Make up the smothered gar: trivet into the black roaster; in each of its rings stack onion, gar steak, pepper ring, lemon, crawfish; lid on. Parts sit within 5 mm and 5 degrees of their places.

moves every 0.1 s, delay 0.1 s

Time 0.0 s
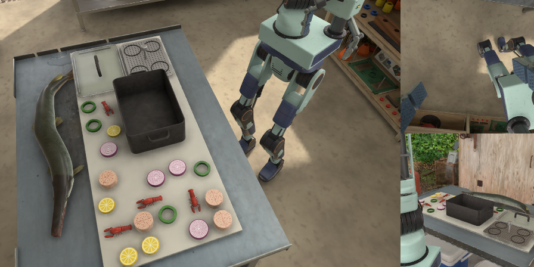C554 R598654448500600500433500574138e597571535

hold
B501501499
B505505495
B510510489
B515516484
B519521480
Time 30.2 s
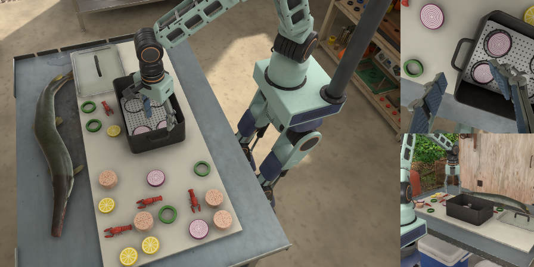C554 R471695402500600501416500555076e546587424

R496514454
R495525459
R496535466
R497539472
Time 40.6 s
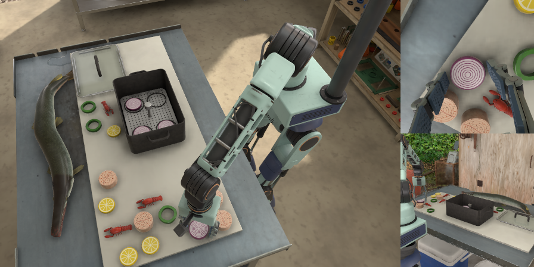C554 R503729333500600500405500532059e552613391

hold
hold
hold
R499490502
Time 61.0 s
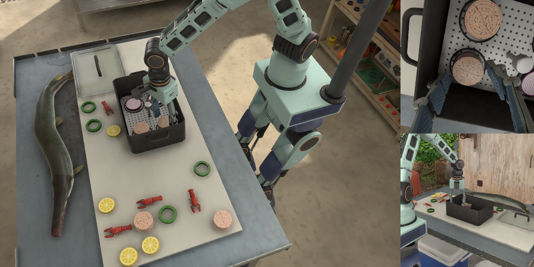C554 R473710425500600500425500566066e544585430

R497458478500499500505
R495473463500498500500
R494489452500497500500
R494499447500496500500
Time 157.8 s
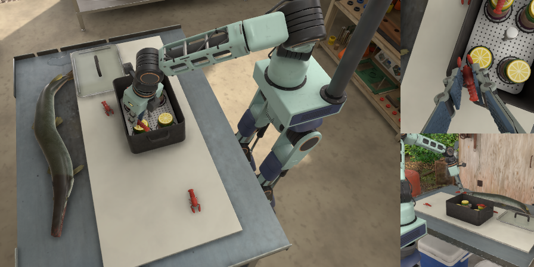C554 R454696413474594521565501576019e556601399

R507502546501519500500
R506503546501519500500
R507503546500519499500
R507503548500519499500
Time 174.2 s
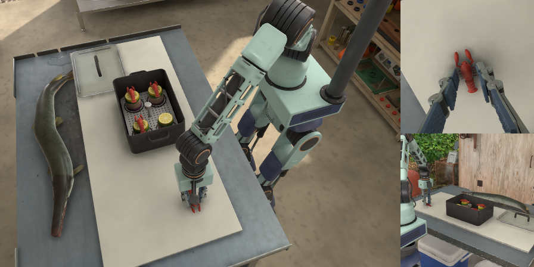C554 R499729356500600500404500472022e550601401

hold
R500490502
R498478506500501500500
R495471516500506500500
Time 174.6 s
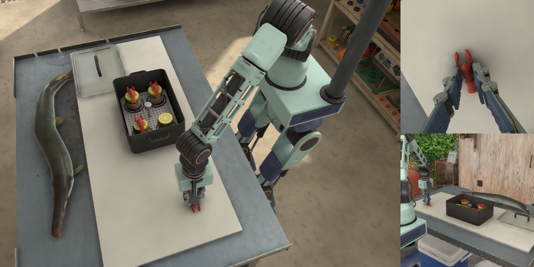C554 R499726356500600500404500472022e551599403

R491471524500511500500
R491477524500516499500
R493485520500518499500
R494491516501519500500
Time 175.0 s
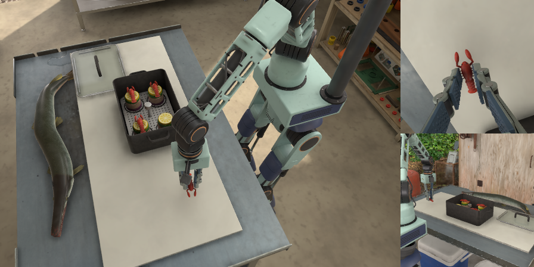C554 R496715365500600499400500490022e552592411

R495493514501520500500
R495493512500520500500
R495494513500519500500e505497501
R496494512501519500500
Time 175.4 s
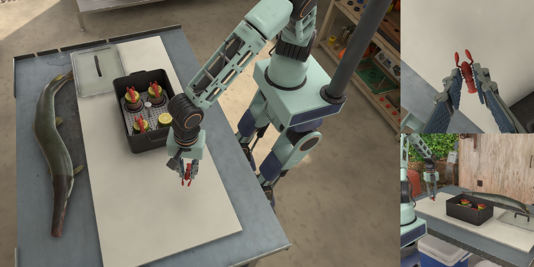C554 R494712371500600499402500520022e554590412

R496494511501519500500
R496494512500519500500
R495494513500519500500
R496493512500519500500
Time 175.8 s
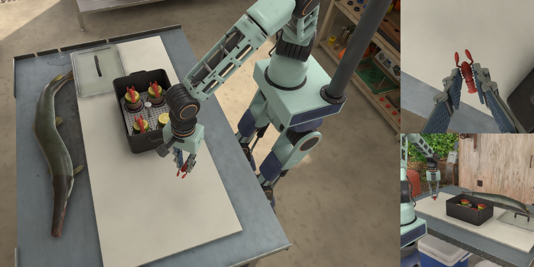C554 R492709377500600500412500547022e556589413

R496494512500519500500
R495494512500520500500
R495494512500519499500
R495493512500519499500
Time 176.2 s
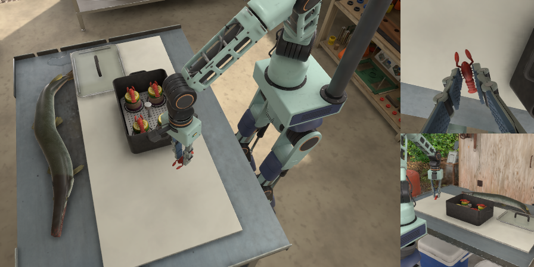C554 R490706382500600500429500570022e557588415

R496493512501519500500e505499500
R496494512501520500500e506499499
R496494512500519500500e504498500
R495494513500519500500
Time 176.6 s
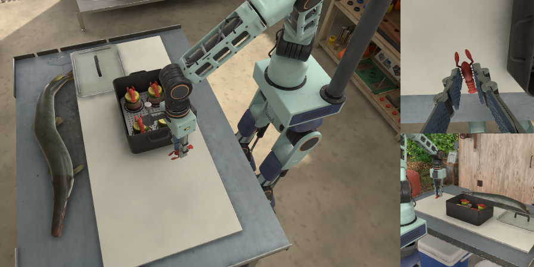C554 R488703387500600500453500588022e558587415

R496494512500519500500
R496494511500519500500
R495493512500519500500
R495494513501520500500
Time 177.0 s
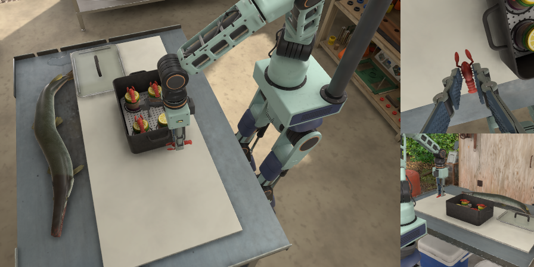C554 R486700392500600500479500598022e559586416

R496494512501519500500
R496494512500519500500
R495494512500519500500
R496495512500519500500
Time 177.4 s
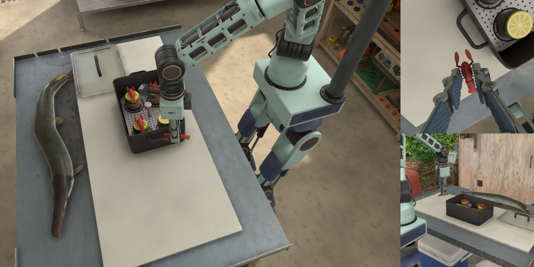C554 R484698398500600500509500600022e560586417

R496496512500519500500e502502497
R496497512500520500500
R495498512500520500500
R495499512501519500500
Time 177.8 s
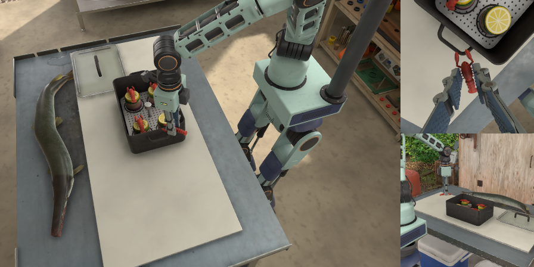C554 R482696403500600500537500593022e560586416

R495500512501519500500
R496500511500519500500
R496500512500519500500
R496500513500519500500
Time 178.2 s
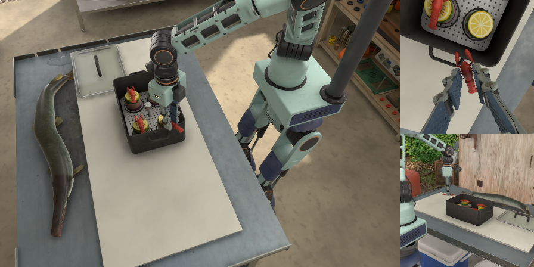C554 R480696408500600500562500578022e559587414

R495500512500519500500
R495500513500519500500
R494500515500520500500e496505494
R494501518500520500500e494506494
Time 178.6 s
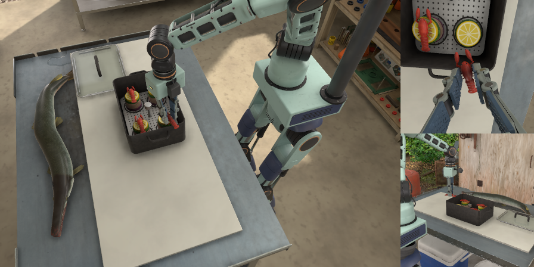C554 R478696414500600500582500557022e558589413

R493503520500518500500
R492505522500514500500
R491507523501509500500
R494505514500504500500
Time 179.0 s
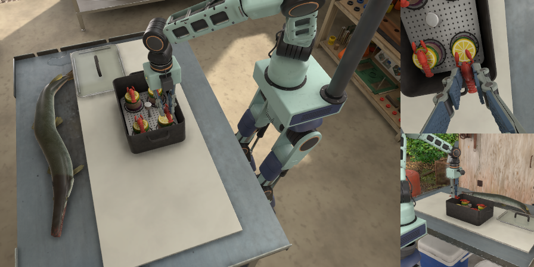C554 R475697423500600500594500535022e553591412

R498502505500501500500
hold
hold
hold
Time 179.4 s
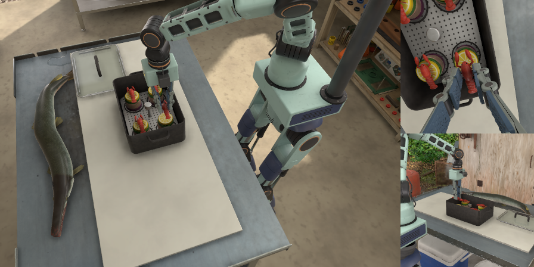C554 R474698425500600500594500533022e552591412

hold
R499508501500501500500
R499517503
R499522503
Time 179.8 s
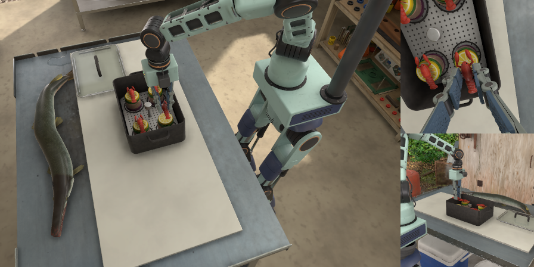C554 R474701426500600500594500533022e551592411

R499522502
R500517501
R500511500500500500512
R500506500
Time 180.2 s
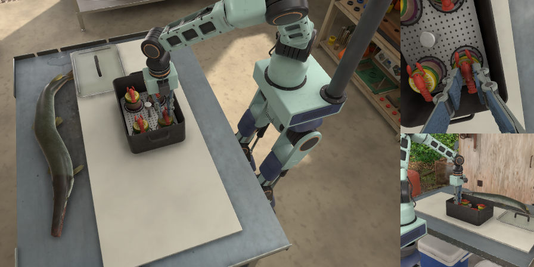C554 R473709426500600500595500533022e547595410

hold
hold
R500500500
hold
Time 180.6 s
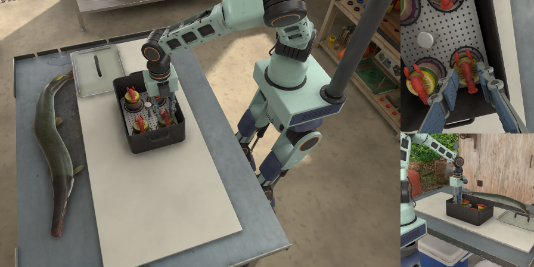C554 R473710427500600500595500533034e547595410

hold
hold
hold
R500489501
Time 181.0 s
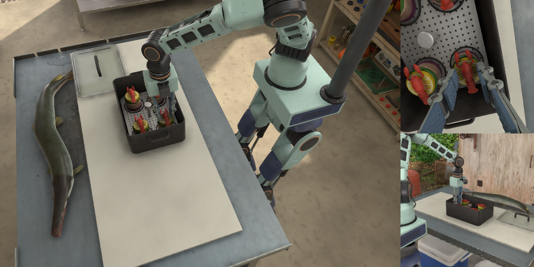C554 R473710427500600500595500533034e547595410

R497478503500500500508e507494504
R488469512500500501500e501494507
R477468522
R468476533501500502500
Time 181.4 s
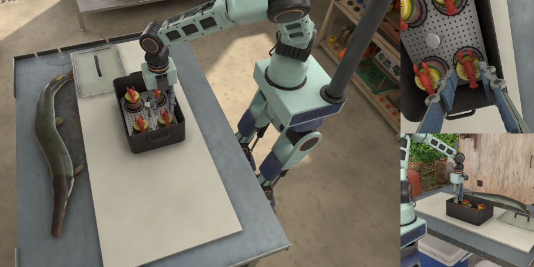C554 R470700430499600500595501533042e547592413

R463487539502501503500
R461492540502501504500
R460493540502501505500
R460493540503500506500e472512511
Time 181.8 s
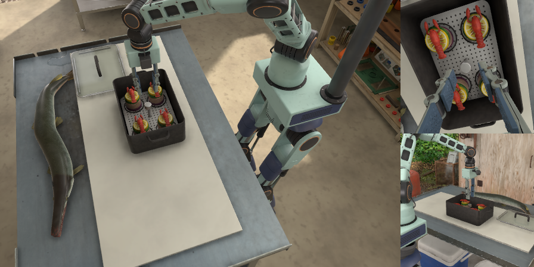C554 R454694446495600502595504532042e535596419

R461493540503500506500e473514511
R460493539503501506500
R460495540503501506500
R461500539503500506500
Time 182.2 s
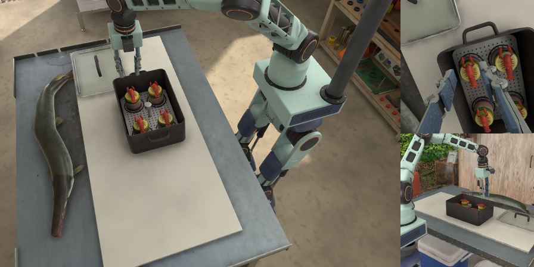C554 R437691464488599507595509531042e522602425

R461506539503500506500
R461512539503500506500
R461516538503501506500
R462517537503500506500
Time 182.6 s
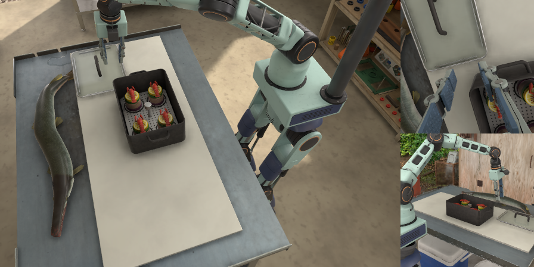C554 R420695481481598511594515532042e510611436

R462517538503500505500e473530526
R462519537502500504500e473534530
R464522535501500504500e476535533
R472523527501500503500
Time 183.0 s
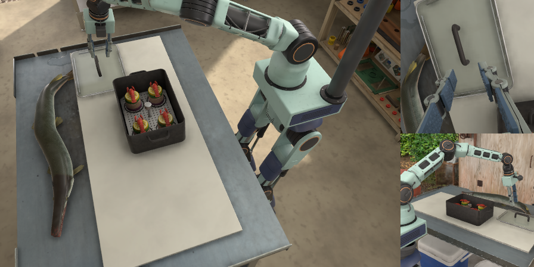C554 R404703497476596514593518532042e498626449

R482520517
R490512507
hold
hold
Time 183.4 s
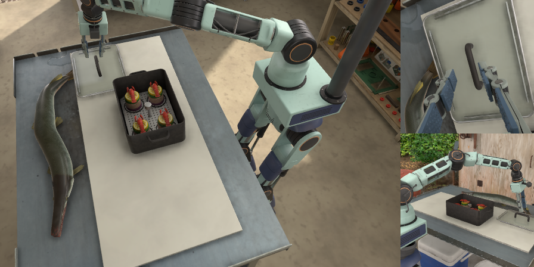C554 R398710504475596514593520532042e495633456

hold
hold
R500500500
R500505501
